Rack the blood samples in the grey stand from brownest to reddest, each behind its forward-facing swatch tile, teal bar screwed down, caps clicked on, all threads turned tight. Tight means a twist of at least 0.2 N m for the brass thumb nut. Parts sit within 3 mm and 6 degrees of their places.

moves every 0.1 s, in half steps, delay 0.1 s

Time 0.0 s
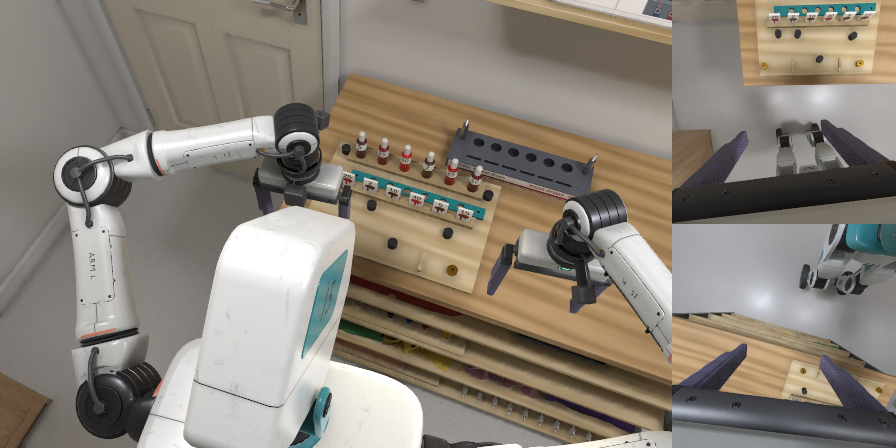C559 R588719345500600500403500524128e605643272 L490719382500600500597500476128e417661368

hold
B501500502
B503500507
B506500515
B509500522
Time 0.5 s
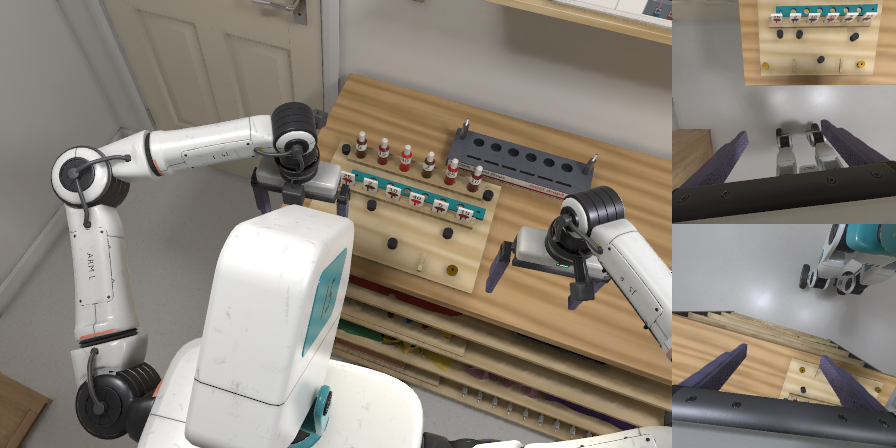C559 R587719349500600500402500522128e605643276 L488719383500600500598500478128e415661367

R499500503 B511500529
L498500501 B514501536
B517501543
B519501549
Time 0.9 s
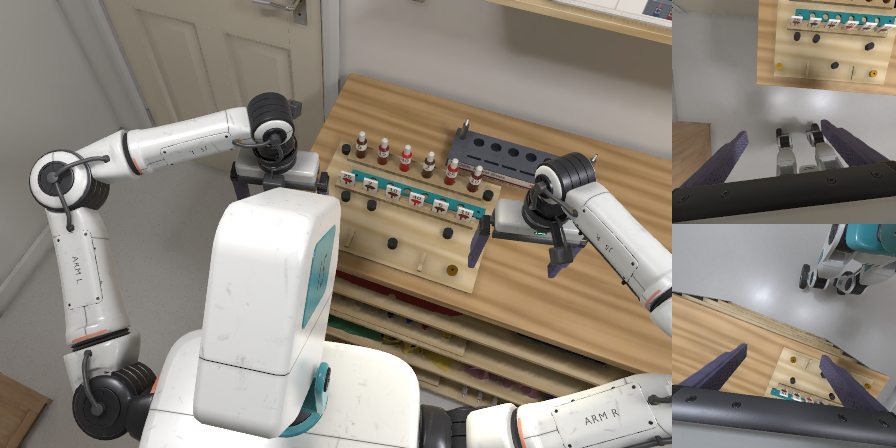C559 R580719363500600500401500513128e605643289 L479719387500600500599500487128e409661366

B521501554
R498500501 B523501559
B525501564
L498502501 B527502569
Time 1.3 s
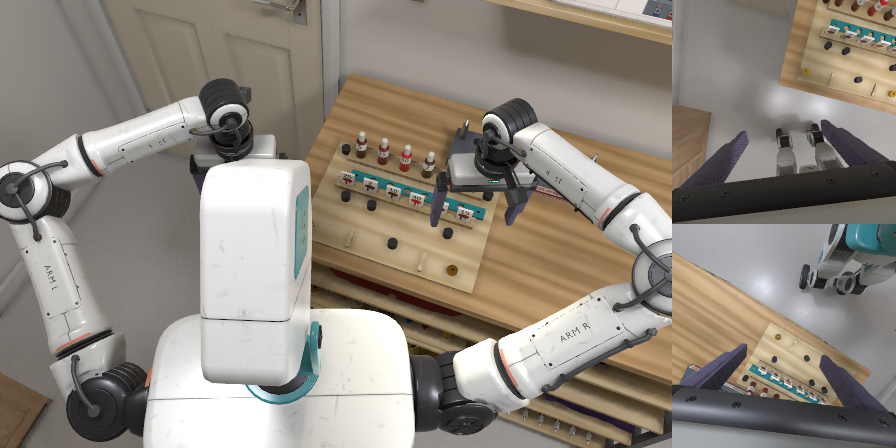C559 R562719391500600500400500493128e600643327 L458719395500600500600500507128e392661359

B528502573
B529502576
B530502578
B532502580
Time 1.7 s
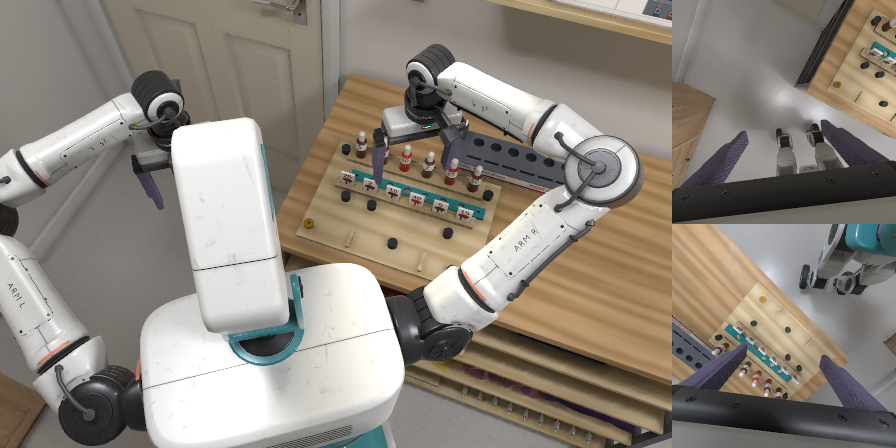C559 R533719418500600500405500470128e586643365 L431719398500600500595500530128e376662348

R498500501 B532502581
B532503582
B532503582
B532502581
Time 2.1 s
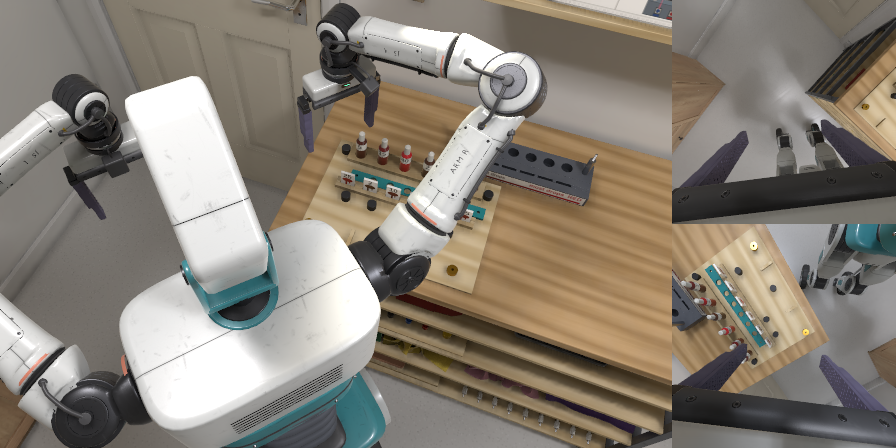C559 R496719440500600500415500447128e560643402 L402719395500600500585500553128e361662333

B531502580
B530502578
B529502575
B528502572
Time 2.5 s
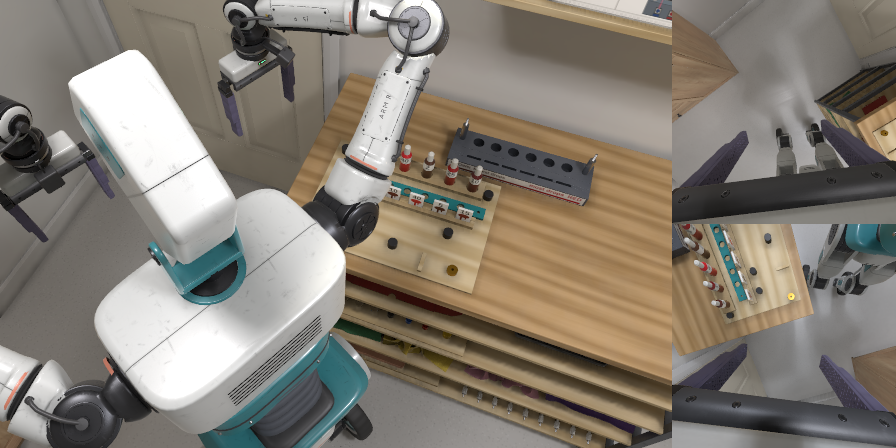C559 R462720451500600500428500430128e536643424 L380719387500600500572500570128e354662319

B526502568
B525502564
R502500499 B523501559
B521501553
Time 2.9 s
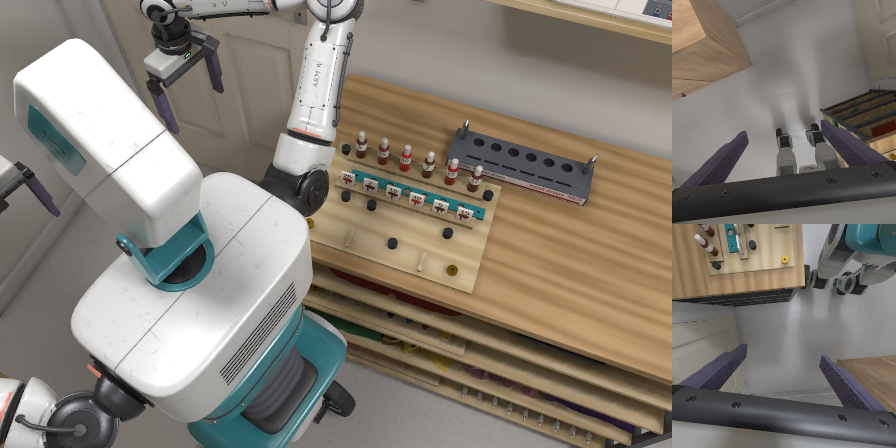C559 R423719453500600500446500416128e497643446 L358719372500600500554500584128e348662298

B518501547
B516501541
B514500535
R503500501 B511500528
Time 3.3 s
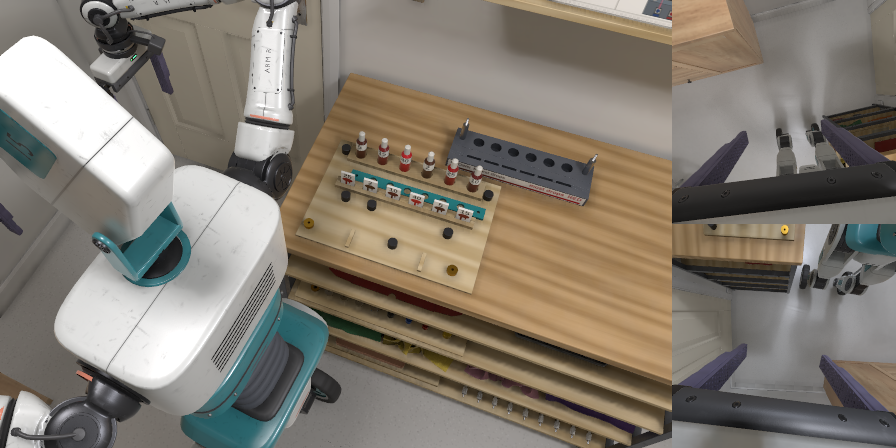C559 R401720451500600500458500409128e476643454 L347719362500600500542500591128e347662287

L501500502 B508500521
L503498501 B505500514
R502498499 B503500507
L501500502
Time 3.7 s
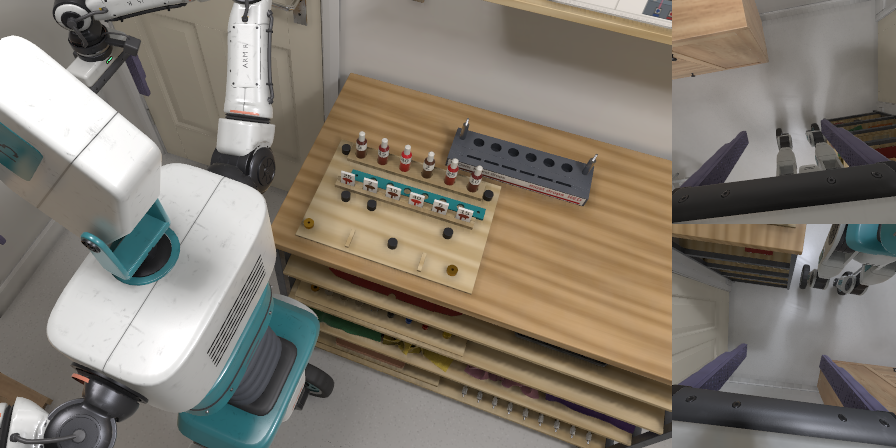C559 R394719450500600500462500408128e468643456 L344719358500600500538500592128e347662284

L501500502
hold
hold
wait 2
R500502500
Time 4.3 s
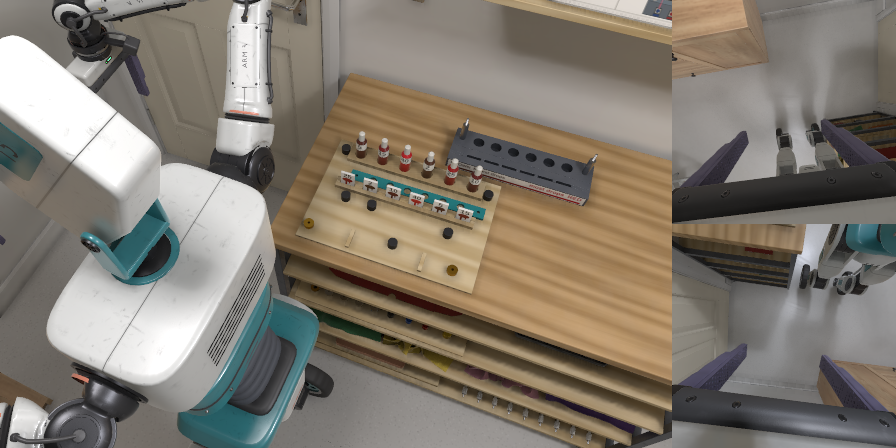C559 R394719450500600500462500408128e469643456 L344719359500600500538500592128e347662284

R502508499497504499500e501512510
R504514499496508499500e503526520
R506518498496510499500e505536528
R508524499496514499500e507546533
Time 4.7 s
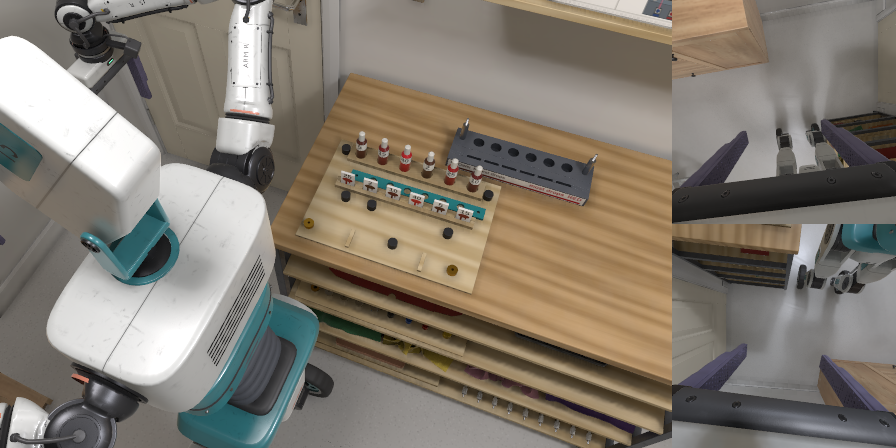C559 R395722449500600498457498410128e469648460 L344719359500600500538500592128e347662284

R510528503494520500500e511556537
R513532506491524499500e515566537
R517534511491530499500e521574535
R520536516492536501500e526586533
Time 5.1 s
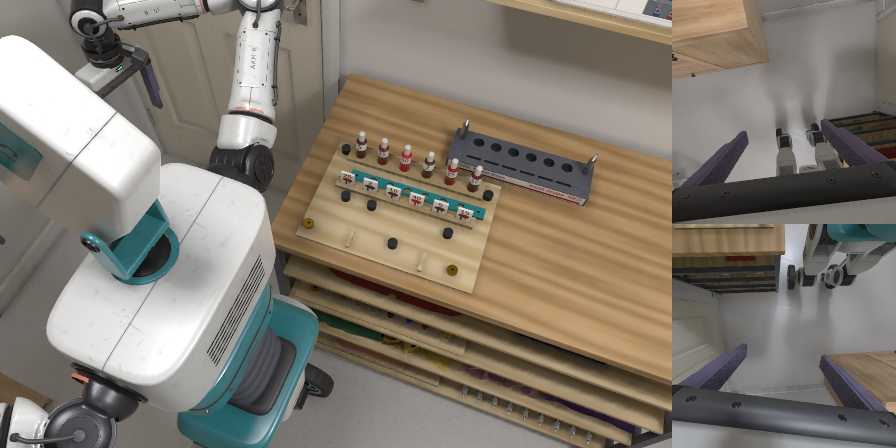C559 R397729451499600492441493420128e472663468 L344719359500600500538500592128e347662284

R525536523494542502500e537592527
R532538531494548500500e543592519
R538540537496554499500e552592509
R549542544497560499500e557590499
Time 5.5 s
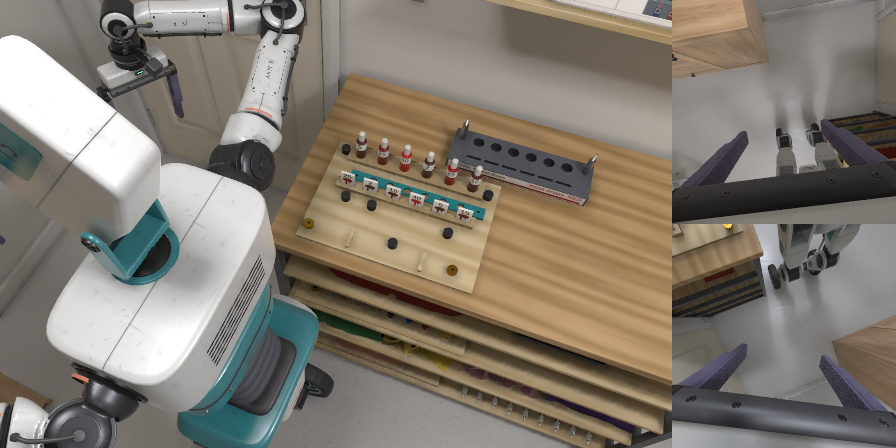C559 R403736456495599488419489442128e479678472 L344719359500600500538500592128e347661284

R558540550499564496500e561586487
R566538551499566496500e563578480
R575536550502566493500e564568471
R585536549503566490500e566554464
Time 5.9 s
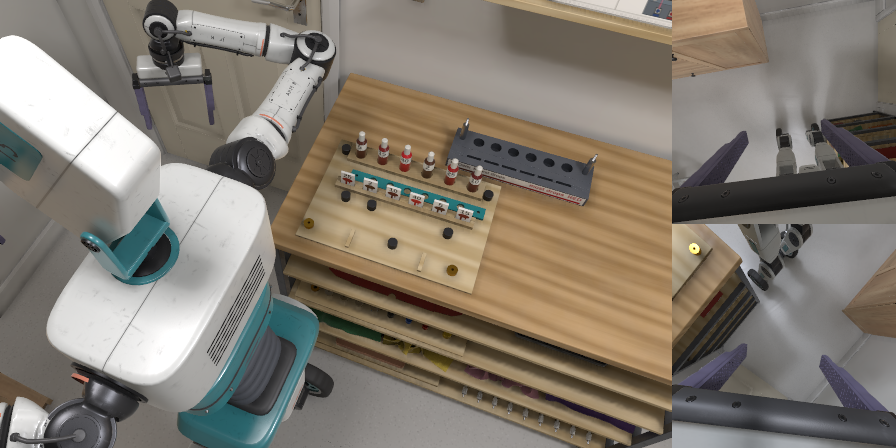C559 R419746469492599491401491495128e496701467 L344719359500600500538500592128e347661284

R587530544505564490500e563544461
R588526539505560490500e556538459
R581520533505552490500e548526462
R574516525505544490500e541514467
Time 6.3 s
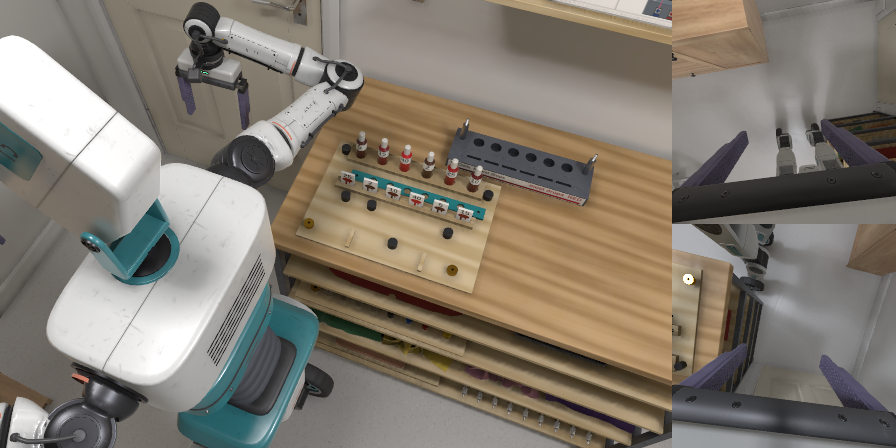C559 R439752477495600496408497540128e509710458 L344719359500600500538500592128e347661284

R561510517506536492500e531510472
R546506511504528494500
R530504507502516495500
R511502502501506497500
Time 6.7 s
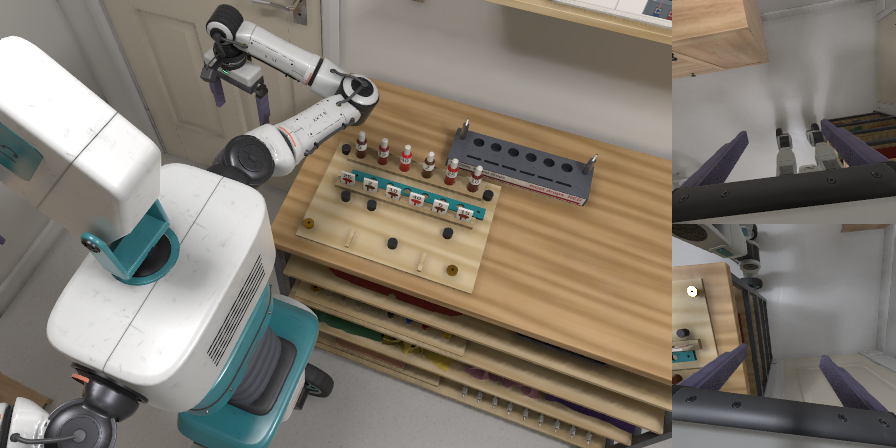C559 R449754480499600500419499558128e514712453 L344719358500600500538500592128e347662284

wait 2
R500500500500500500460
R500500500500500500460
R500500500500500500460
hold
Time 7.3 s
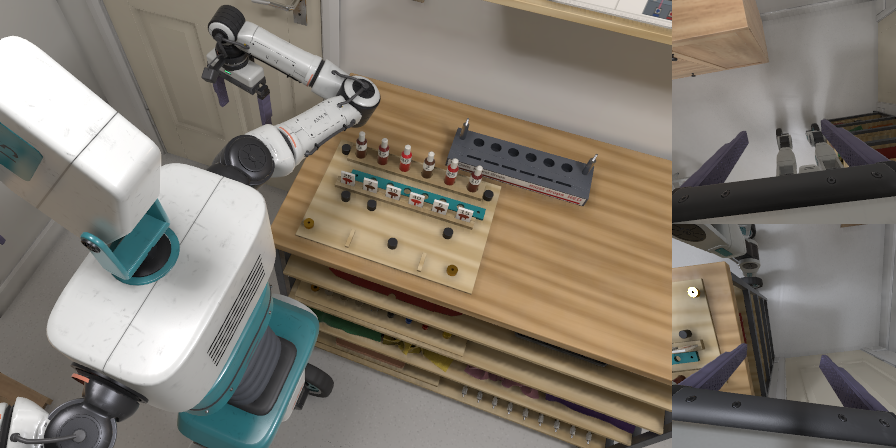C559 R450754480500600500420500560128e515713453 L344719359500600500538500592128e347662284

R500500500500500500460
R500500500500500500460
R500500500500500500462
hold
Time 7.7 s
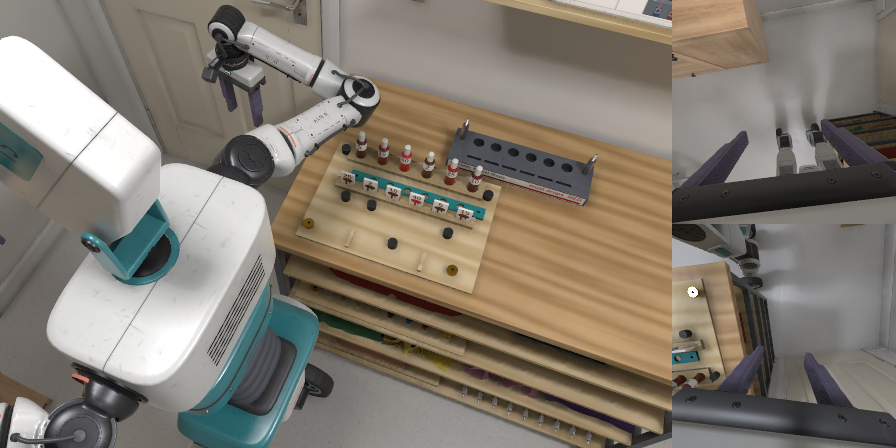C559 R450754480500600500420500560050e515713453 L344719359500600500538500592128e347662284

hold
hold
B499500500
B494500500
B485500500
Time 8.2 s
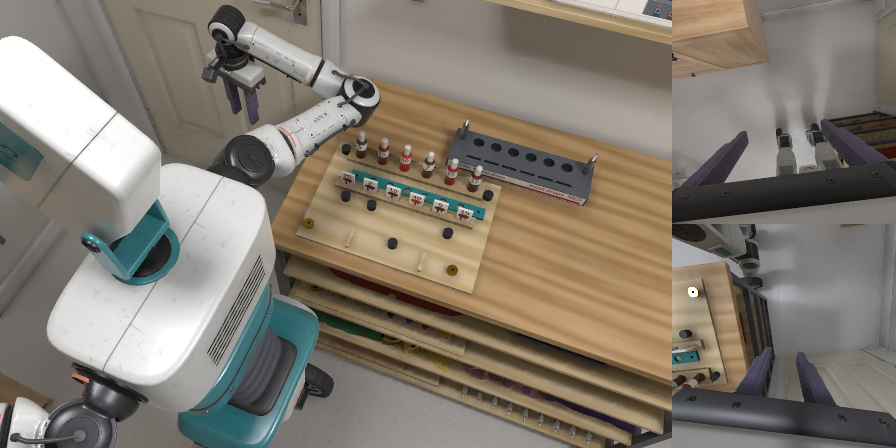C559 R450754480500600500420500560044e516713452 L344719358500600500538500592128e348662284

B476500500
B468500500
B460500500
B452500500
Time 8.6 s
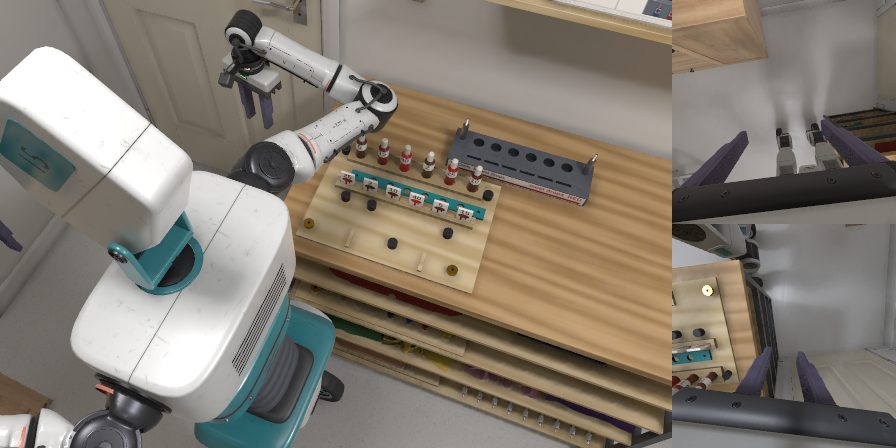C559 R463754475500600500420500560044e528713447 L357719353500600500538500592128e360662278

B446500500
B441500500
B437500500
B435500500
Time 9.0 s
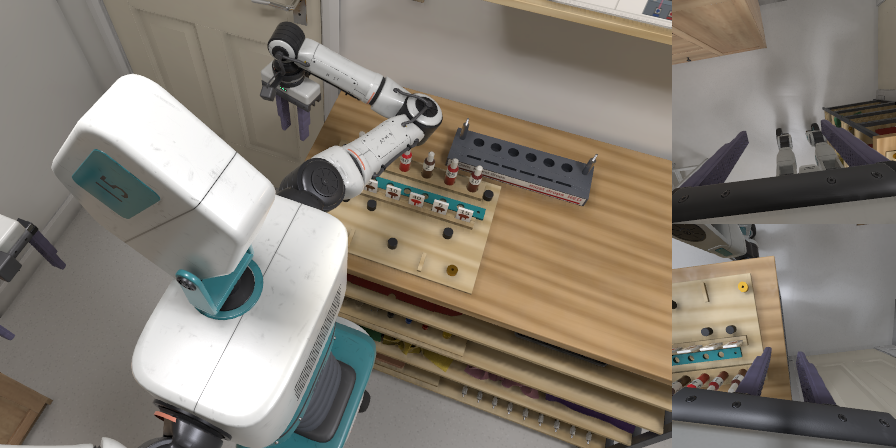C559 R487754465500600500420500560044e552713437 L381719343500600500538500592128e384662269

B433500500
B432500500
B433500500
B435500501
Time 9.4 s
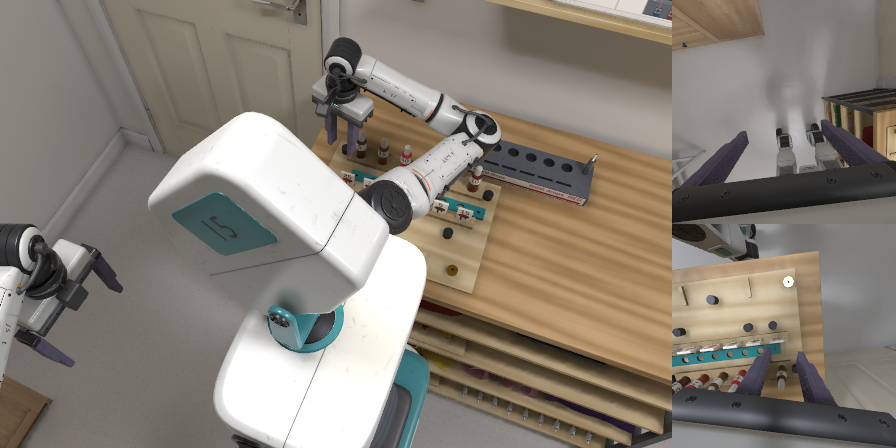C559 R515754453500600500420500560044e580713426 L409719331500600500538500592128e412662257

B438500501
B442500500
B447500500
B453500500
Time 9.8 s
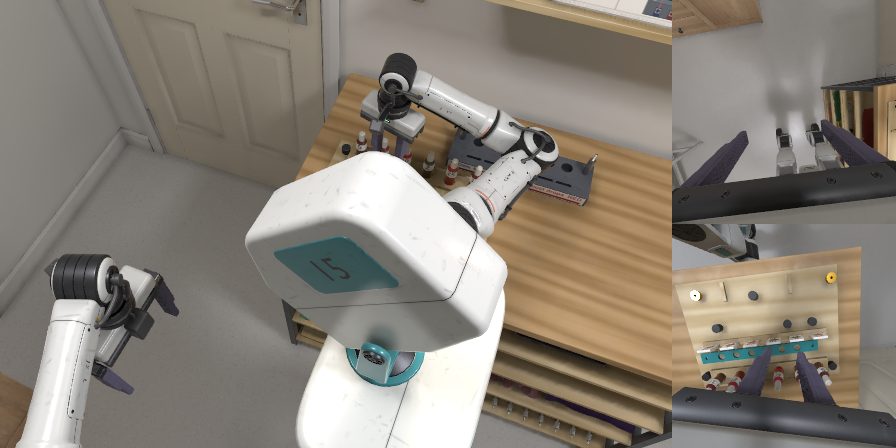C559 R536754444500600500420500560044e599713418 L431719322500600500538500592128e431662249

B460500500
B469500500
B477500500
B486500500
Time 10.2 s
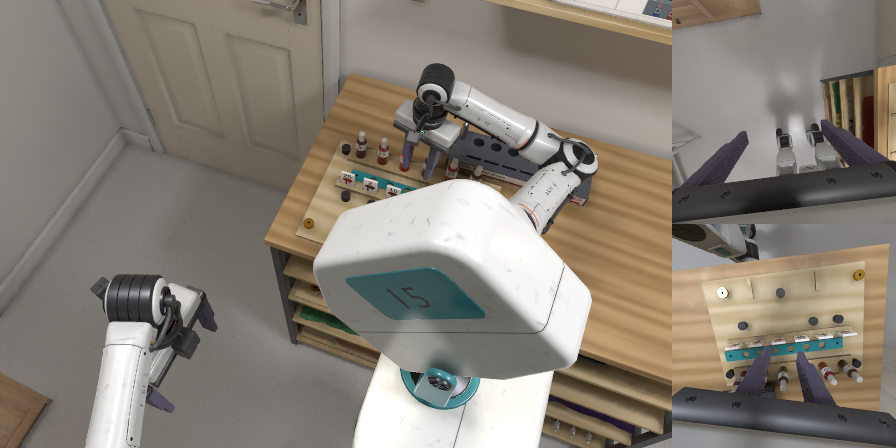C559 R553754437500600500420499560044e617713410 L447719316500600500538500593128e450662241

hold
hold
hold
hold
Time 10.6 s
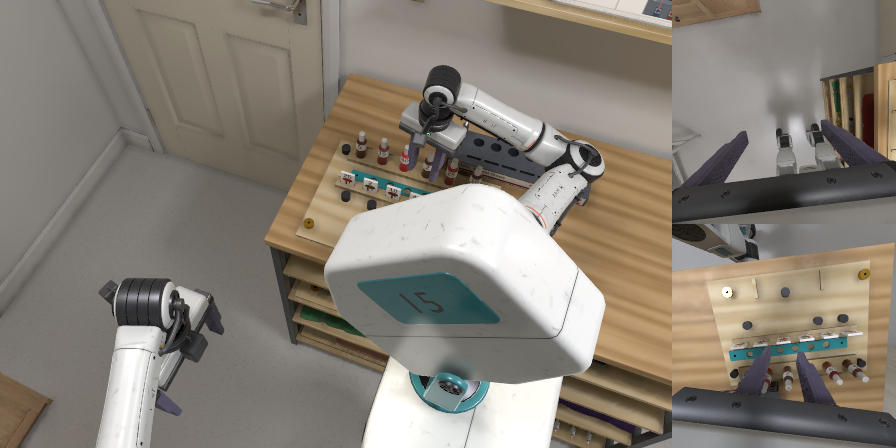C559 R553754437500600500420500560044e618713410 L447719315500600500538500593128e451662241

hold
hold
hold
R486504515500516500500
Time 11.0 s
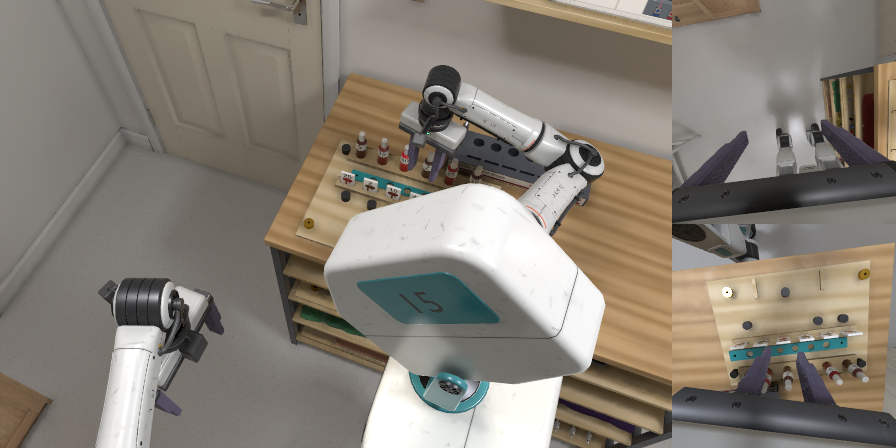C559 R553754437500600500420500560044e619713410 L448719315500600500538500593128e451662241

R474506530500530500500
R470508536500536500500
R471508538500536500500e472500523
R471506538500536500500
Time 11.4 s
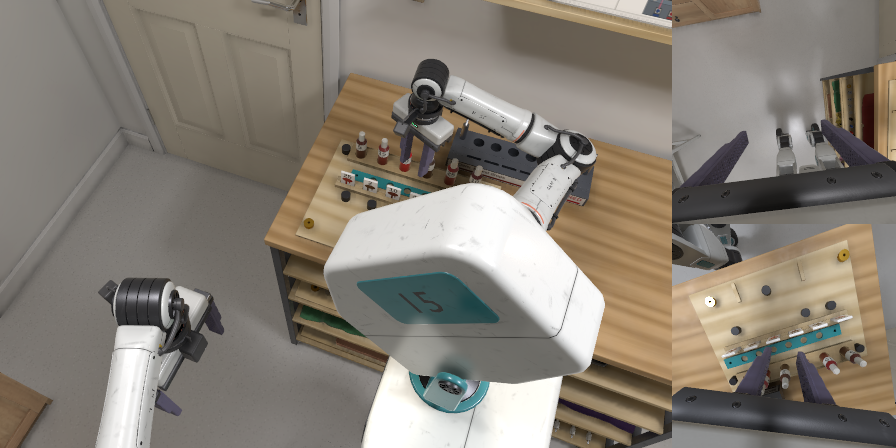C559 R548755443500600500435500576044e615710414 L448719315500600500538500593128e451662241

R470506536503536501500
R470508536503536501500
R470508536501536502500
R470508536500536500500
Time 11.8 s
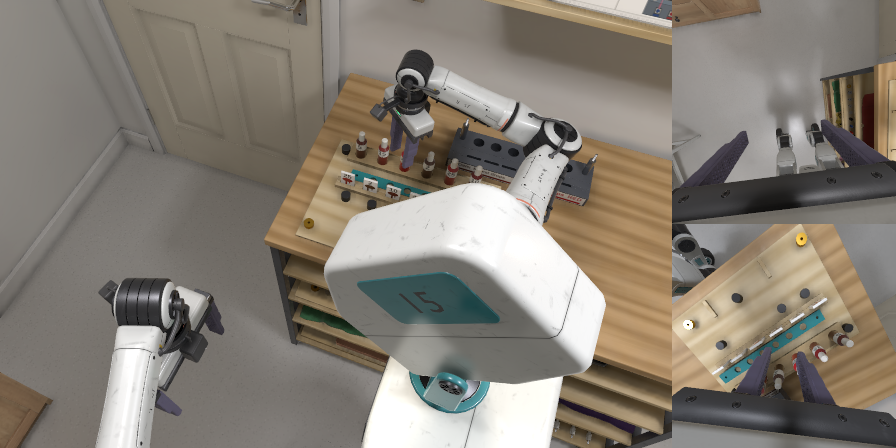C559 R542757452500600500458500591044e608708419 L448719315500600500538500593128e451662241

R470508536500536500500
R470506536503536501500
R470506536503536501500
R470508536501534502500
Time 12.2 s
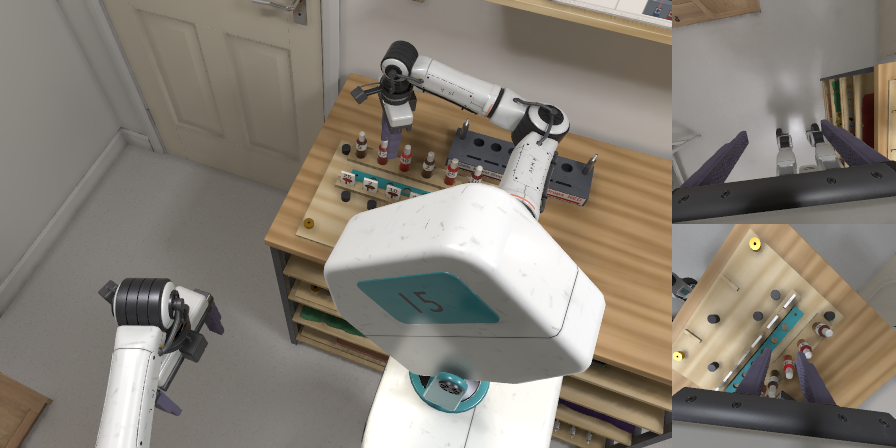C559 R534759460500600500489500599044e600700425 L448719315500600500538500593128e451662241

R470508536500534500500
R470508536502536499500
R471506538503536501500
R471506538501536502500
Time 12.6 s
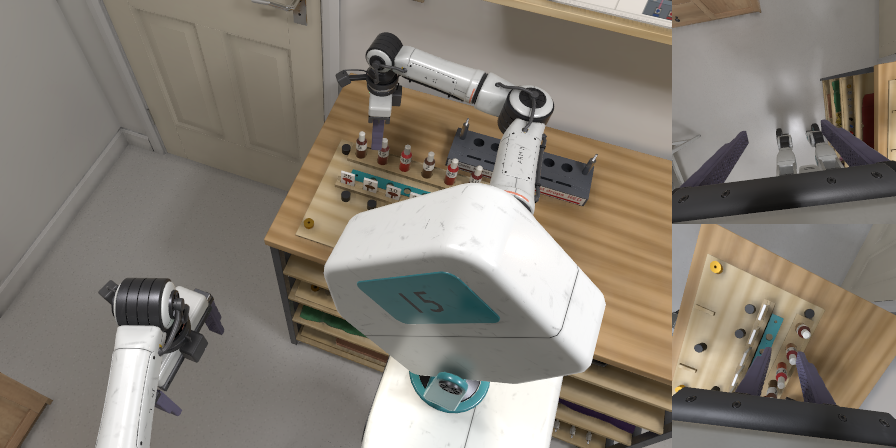C559 R528760469500600500516500599044e591693428 L448719315500600500538500593128e451661241

R470508536501534502500e455464509
R471512533503526501500e454458508
R475514532503516501500e456470507
R486508520
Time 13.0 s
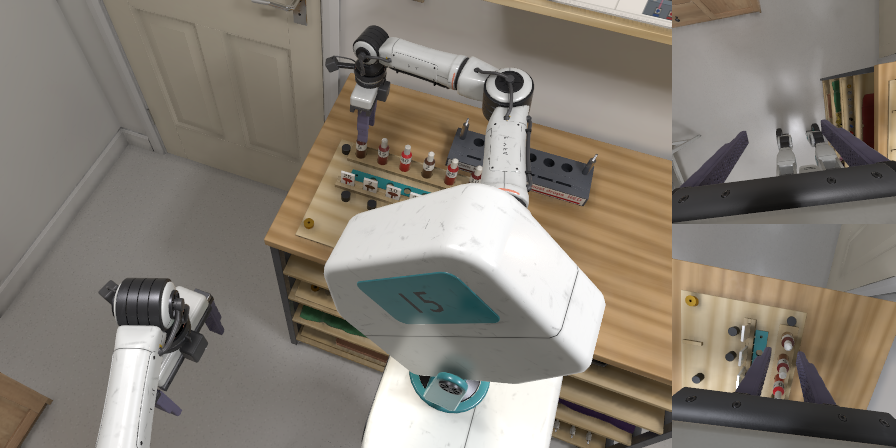C559 R522762475500600500535500594044e583686430 L448719315500600500538500593128e451662241

R496504506500502500500
hold
hold
R500536500
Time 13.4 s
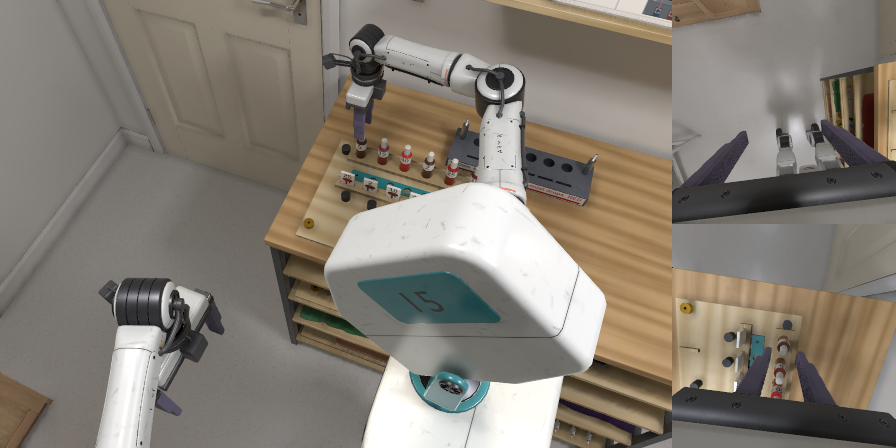C559 R521763477500600500537500593044e579685430 L448719315500600500538500593128e451661241

R500570500e482498502
R499574498e475486500
R497556499e475488500
R500532500e487498500
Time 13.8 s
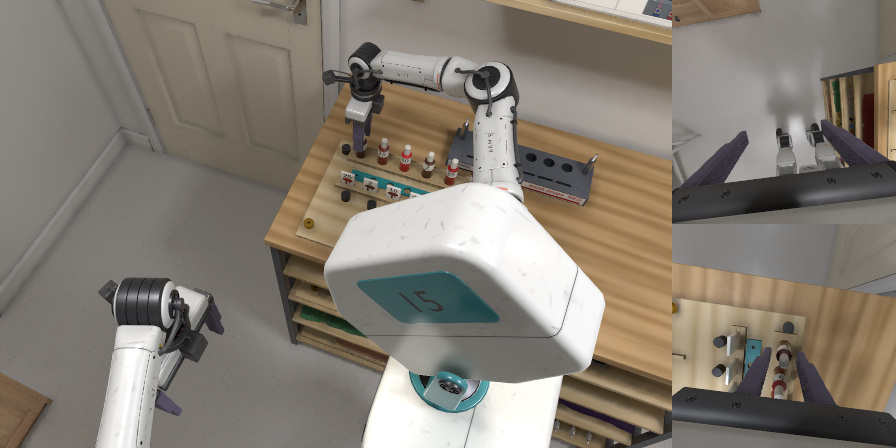C559 R521776477500600500537500593044e575684431 L448719315500600500538500593128e451662241

Re498502501
hold
R500500500500500500460
R500500500500500500460
R500500500500500500460
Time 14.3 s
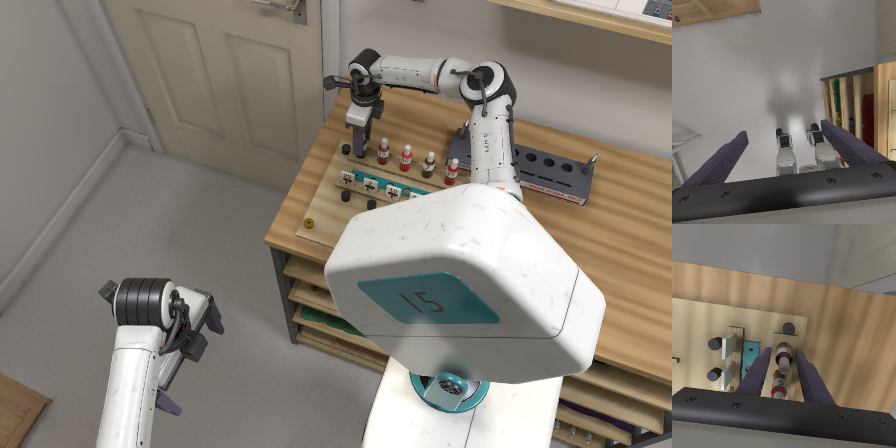C559 R521779477500600500537500593044e573683431 L448719315500600500538500593128e451662241

hold
R500500500500500500460
R500500500500500500474
R500496500
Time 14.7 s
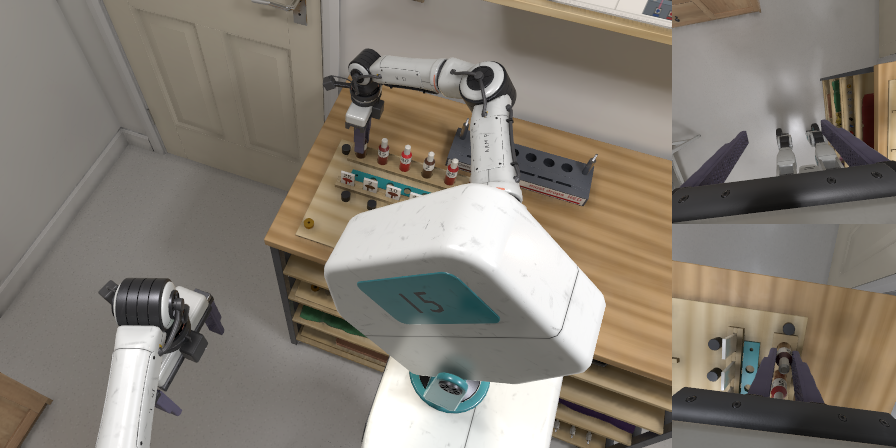C559 R521779477500600500537500593025e573683431 L448719315500600500538500593128e451662241

R500468500
R504440505
R521440529
R543460551
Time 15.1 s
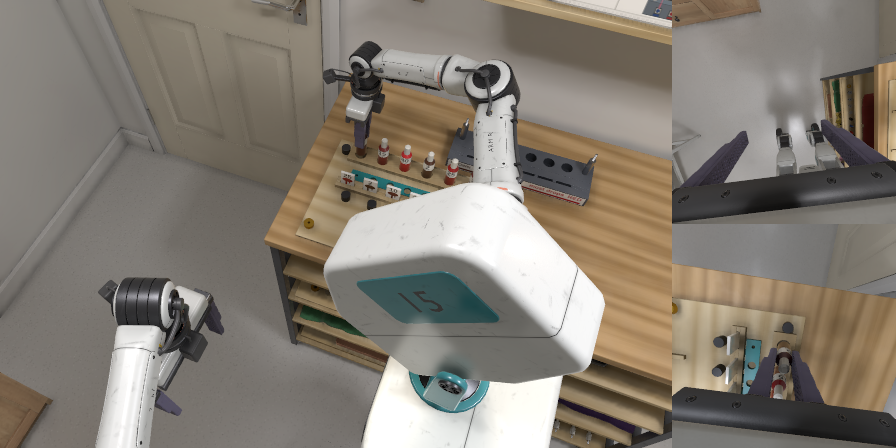C559 R522770478499600500537500593025e576682430 L448719315500600500538500593128e451662241

R572484536
R596498509
R597506487
R592508478500498500500e588638467
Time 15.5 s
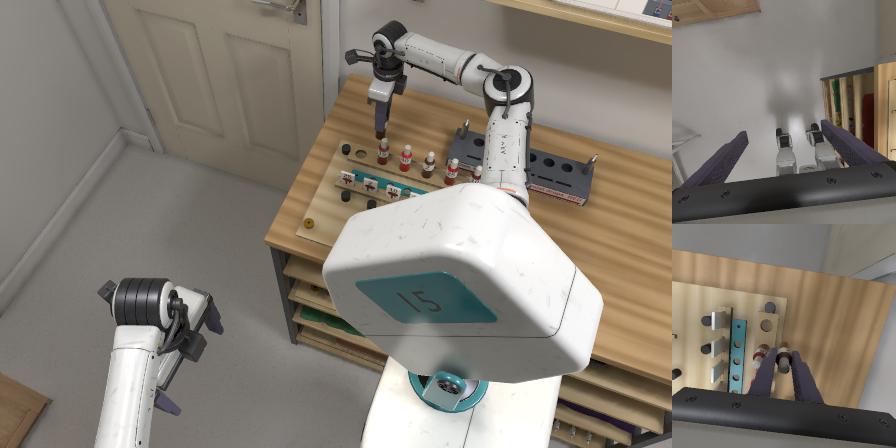C559 R539767484499600500537500593025e593696428 L448719315500600500538500592128e451662241

R594508478
R611504478
R610502476
R608504477499502496500e553534456
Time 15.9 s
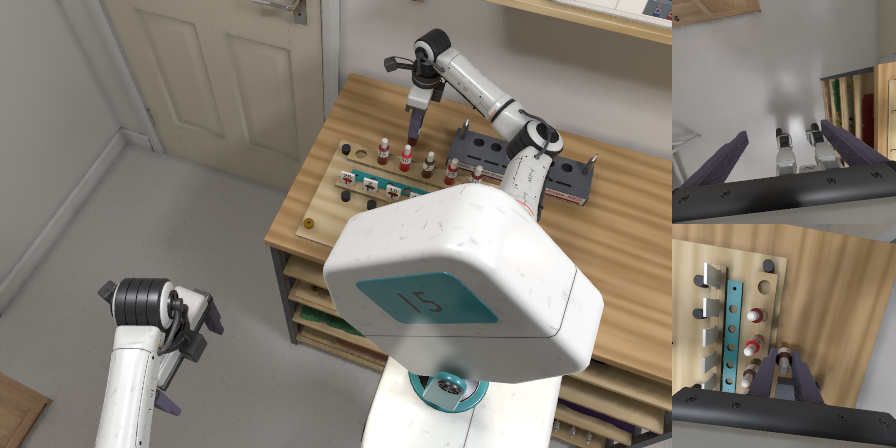C559 R560769479498600501536500593025e606718417 L448719315500600500538500593128e451662241

R607504480e553518456
R607502480e548518456
R605502478
R605502480
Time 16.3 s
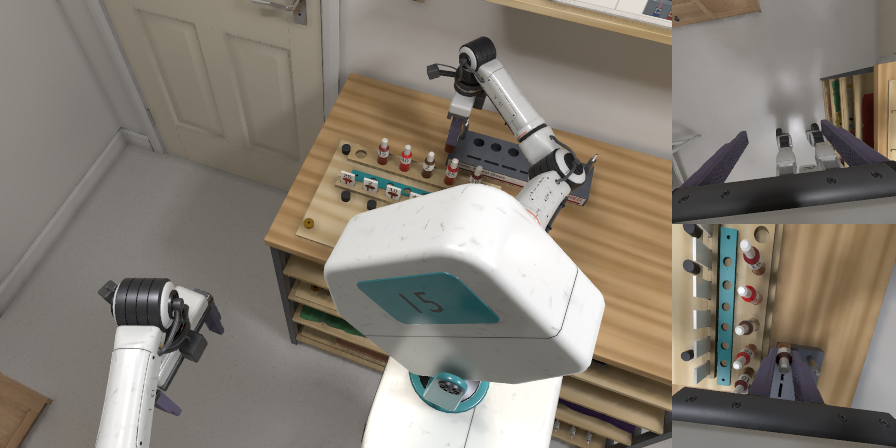C559 R584770474499600500537500593025e617723407 L448719315500600500538500593128e451662241

R603502492
R599504506
R575506527
R544508546
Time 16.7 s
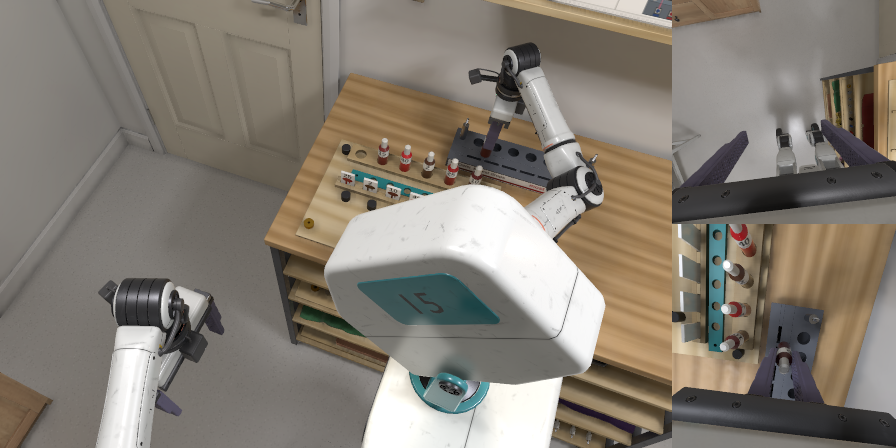C559 R606771473499600499537501593025e621722403 L448719315500600500538500593128e451662241

R518506538
hold
R499498504
hold
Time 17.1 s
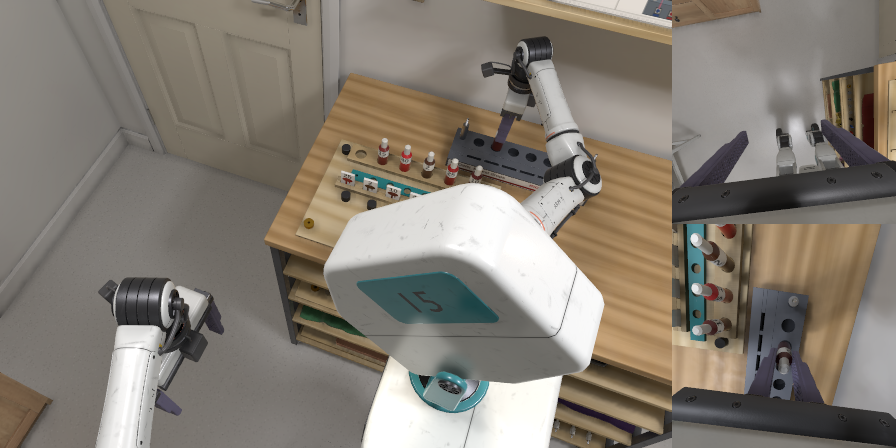C559 R610772479500600500537500593025e620719406 L448719315500600500538500593128e451662241

hold
R499500503
R499502503
R499506503
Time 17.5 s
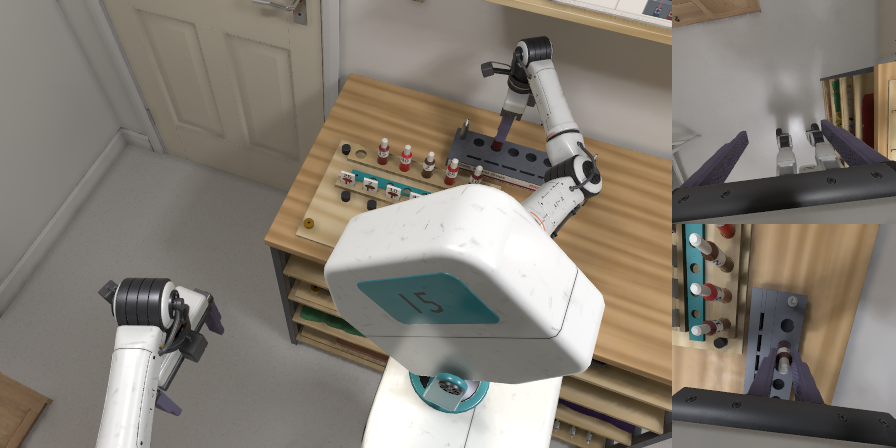C559 R610772479500600500537500593025e620719406 L448719315500600500538500593128e451662241

R500506500
R500506500
R500506500
R500504500
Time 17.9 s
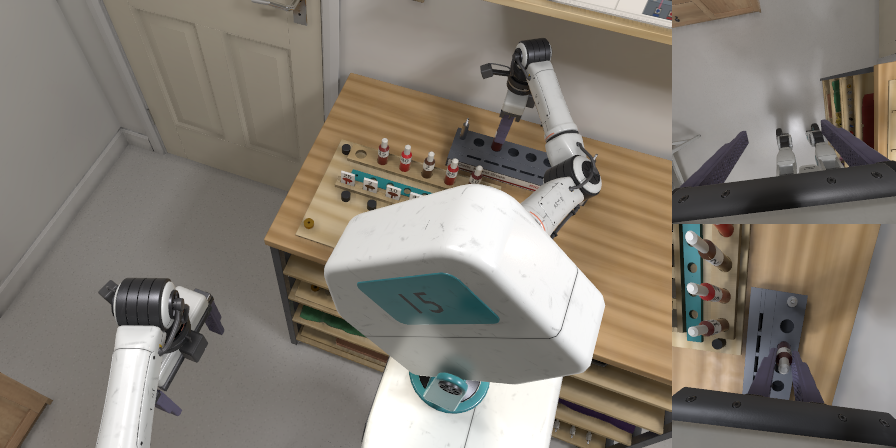C559 R610773479500600500537500593025e619720406 L448719315500600500538500593128e451662241

hold
hold
R500512500
R500524500
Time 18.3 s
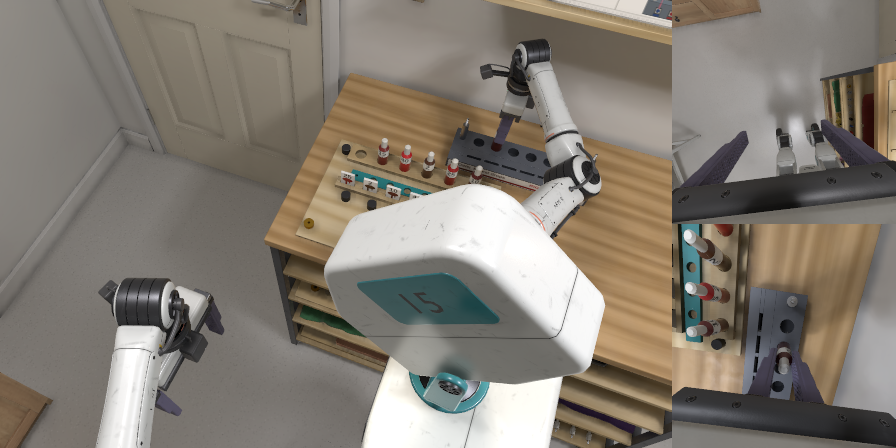C559 R610775479500600500537500593025e619720406 L448719315500600500538500593128e451662241

R500522500
R500512500500500500518
R500504500
hold
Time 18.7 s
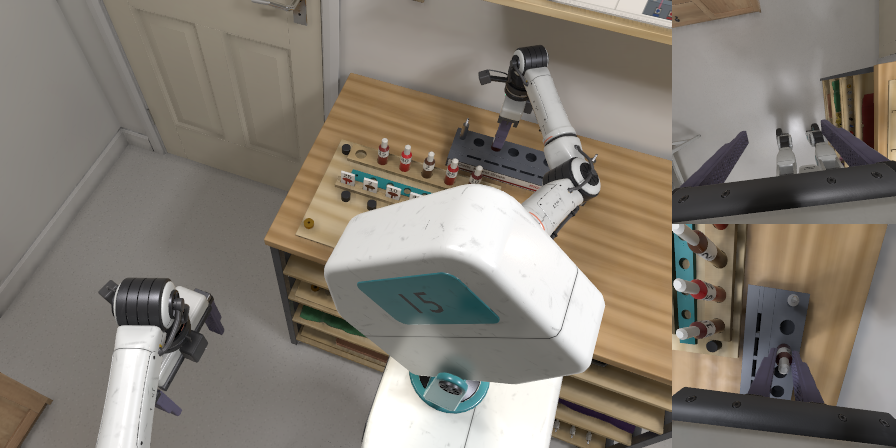C559 R610778479500600500537500593025e619721406 L448719315500600500538500593128e451662241

hold
hold
hold
R497496499
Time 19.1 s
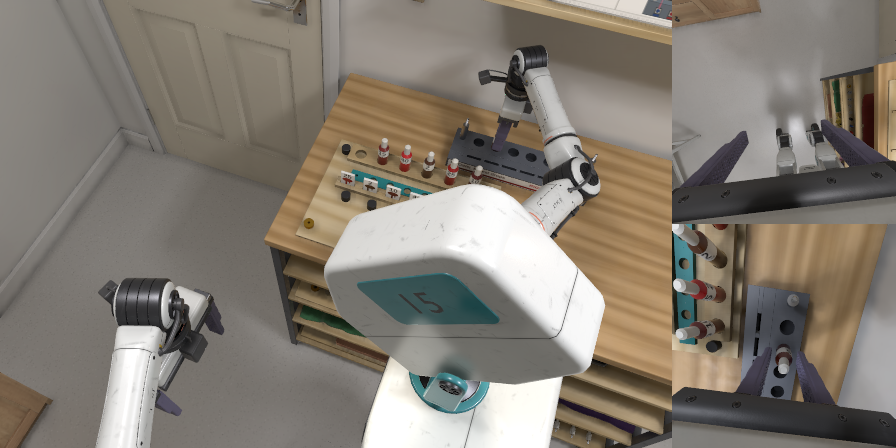C559 R610778479500600500537500593043e619721406 L448719315500600500538500593128e451662241

R491472499
R478446497
R447442493
R420452490500500500500
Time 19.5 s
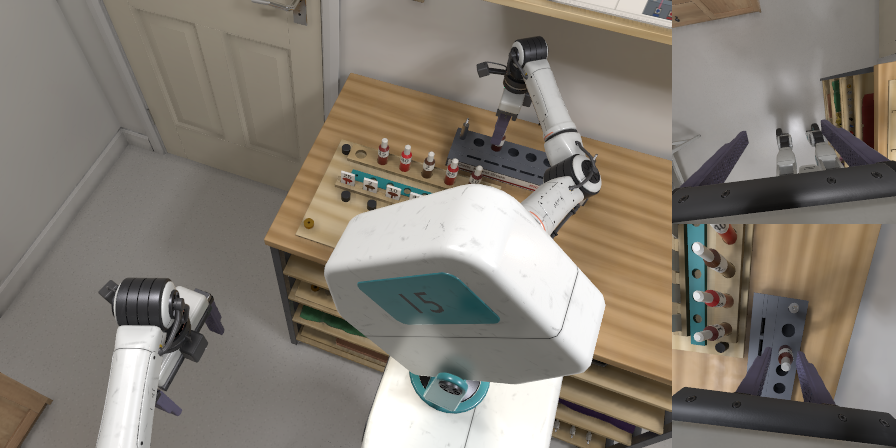C559 R604769478500600500537500593043e619719407 L448719315500600500538500593128e451662241

R406460491
R401466490
R401474488
R399484489
